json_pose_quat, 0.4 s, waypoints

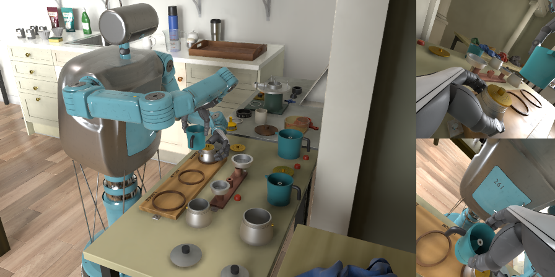R 391 -7 177, 0 -1 -100, -100 5 0, 62, tips 16 10 125, 24 88 126, 6 87 125. L 396 83 40, -24 -92 -31, -97 26 0, 64, tips 15 -5 125, 23 -84 126, 6 -86 125. Base. Camera 961 -1095 740, -39 81 -44, 90 43 -2
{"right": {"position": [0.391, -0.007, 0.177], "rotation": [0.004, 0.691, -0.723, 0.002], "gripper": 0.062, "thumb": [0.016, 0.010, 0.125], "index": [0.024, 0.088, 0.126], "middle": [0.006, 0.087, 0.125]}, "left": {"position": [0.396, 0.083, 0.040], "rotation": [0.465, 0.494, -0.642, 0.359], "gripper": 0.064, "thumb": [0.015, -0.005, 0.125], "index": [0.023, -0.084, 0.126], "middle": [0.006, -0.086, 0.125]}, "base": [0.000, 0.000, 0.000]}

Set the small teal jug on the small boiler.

{"right": {"position": [0.396, 0.072, 0.165], "rotation": [0.003, 0.704, -0.710, 0.002], "gripper": 0.047, "thumb": [0.019, 0.051, 0.114], "index": [0.023, 0.065, 0.124], "middle": [0.006, 0.066, 0.121]}, "left": {"gripper": 0.059, "thumb": [0.015, -0.010, 0.125], "index": [0.023, -0.083, 0.126], "middle": [0.006, -0.087, 0.125]}}
